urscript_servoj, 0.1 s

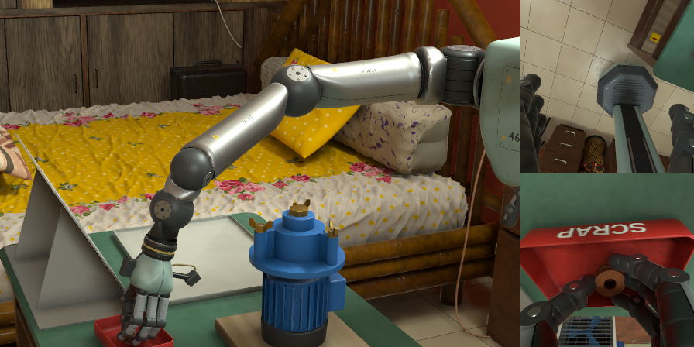R joints 90 31 -122 47 -48 9 35, 758 -400 31, 33 -7 -94, 17 98 -2, 24, tips 0 -19 144, 23 10 145, 0 23 148, -23 11 145. L joints 147 38 -125 118 -74 39 -108, 449 212 338, 0 0 -100, 0 -100 0, 126, tips 0 76 145, 23 -74 147, 0 -74 147, -23 -74 147. Torso joints 685. Base. Camera 1512 777 781, -63 -71 -31, -75 66 2
servoj([1.5640, 0.5343, -2.1313, 0.8188, -0.8399, 0.1622, 0.6187]) # right
rq_move(206) # right
set_thumb([0.000, -0.019, 0.144]) # right
set_index([0.023, 0.010, 0.145]) # right
set_middle([0.000, 0.023, 0.148]) # right
set_ring([-0.023, 0.011, 0.145]) # right
servoj([2.5632, 0.6674, -2.1794, 2.0589, -1.2968, 0.6852, -1.8915]) # left
rq_move(0) # left
set_thumb([0.000, 0.076, 0.145]) # left
set_index([0.023, -0.074, 0.147]) # left
set_middle([0.000, -0.074, 0.147]) # left
set_ring([-0.023, -0.074, 0.147]) # left
set_torso([0.685])
set_base([0.000, 0.000, 0.0000])

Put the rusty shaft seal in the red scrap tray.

servoj([1.5559, 0.5301, -2.1307, 0.8106, -0.8335, 0.1619, 0.6177]) # right
rq_move(236) # right
set_thumb([0.000, -0.011, 0.141]) # right
set_middle([0.000, 0.006, 0.142]) # right
set_ring([-0.023, 0.010, 0.145]) # right
servoj([2.5627, 0.6669, -2.1797, 2.0579, -1.2967, 0.6853, -1.8920]) # left
set_base([0.000, 0.000, 0.0006])
